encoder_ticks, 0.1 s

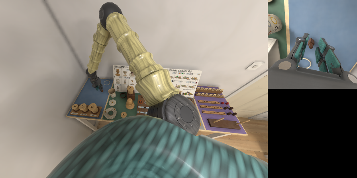R joints 113 23 17 93 -54 -32 -81, 766 -288 84, 0 -1 -100, 90 44 0, 30. Torso joints 809. Base. Camera 98 -59 850, 38 -47 -79, -78 -63 0
3335,2309,2245,3111,1433,1687,1126,30,809,0,0,2048

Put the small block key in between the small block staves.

3318,2305,2243,3101,1431,1698,1127,30,809,0,0,2048
